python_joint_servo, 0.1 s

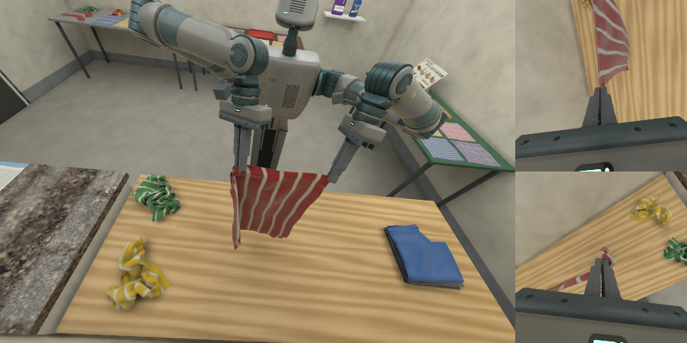R joints 128 30 -108 96 -76 79 -80, 672 -140 1353, 37 2 -93, -56 -79 -24, 4. L joints 101 31 -67 97 86 -100 -27, 672 121 1350, 37 -17 -92, -93 1 -37, 2. Torso joints 830. Base. Camera 1011 -113 1752, -63 4 -77, -6 99 11
right.servo_j([2.241, 0.518, -1.880, 1.672, -1.333, 1.370, -1.390])
right.gripper.move(0.004)
left.servo_j([1.760, 0.539, -1.167, 1.687, 1.508, -1.738, -0.474])
left.gripper.move(0.002)
torso.move(0.830)
base.move(0.000, 0.000, 0.000)

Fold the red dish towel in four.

right.servo_j([2.235, 0.522, -1.874, 1.673, -1.350, 1.402, -1.616])
right.gripper.move(0.006)
left.servo_j([1.765, 0.544, -1.173, 1.685, 1.501, -1.755, -0.474])
left.gripper.move(0.000)
